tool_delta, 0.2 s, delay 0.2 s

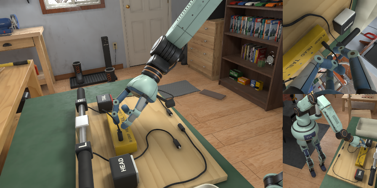R -78 339 503, -55 63 -55, -43 -78 -46, 26, tips 0 28 102, 15 9 147, -15 9 147. Base. Camera 440, -3 45 89, 100 8 0

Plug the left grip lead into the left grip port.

R504500451512499529499t500500500i500500499m499500500 B500500500
